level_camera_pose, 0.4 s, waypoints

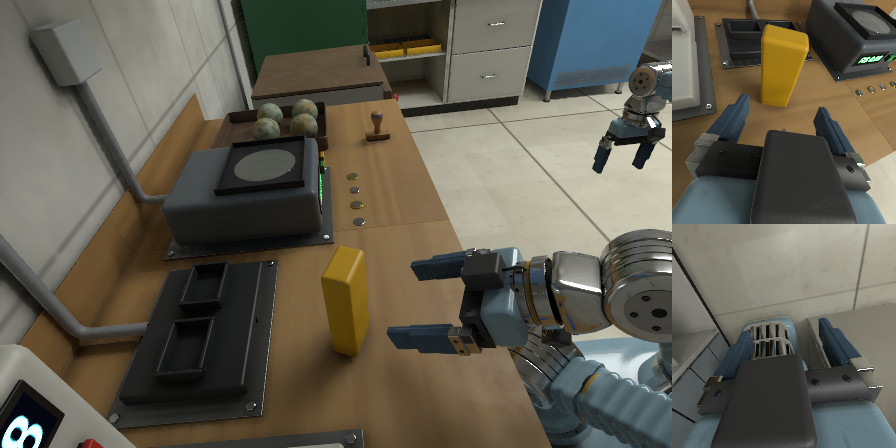R 687 577 863, 0 100 0, 100 0 4, 94. L 57 364 291, -81 46 36, 39 -2 92, 94. Camera 1340, -6 63 78, 99 10 0
R672644466500600500600500504094 L514591323419546536539498592094

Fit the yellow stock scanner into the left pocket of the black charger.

L497589326420549534539500592094
